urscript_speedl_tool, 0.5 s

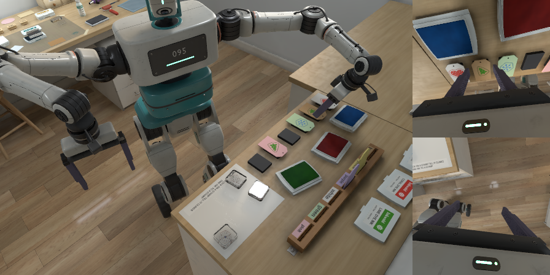R -334 668 504, 0 100 0, -89 0 -45, 128. L 394 789 865, -27 92 28, -72 0 -69, 70. Base. Camera 834, -6 73 69, 100 8 0

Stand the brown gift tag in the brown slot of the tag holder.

speedl(in_tool([0.000, 0.000, 0.000, 0.00, 0.00, 0.00]), a=5) # right
rq_move(0) # right
speedl(in_tool([0.001, 0.001, 0.041, 0.00, 0.00, 0.00]), a=5) # left
rq_move(114) # left
set_base([0.000, 0.000, 0.000])
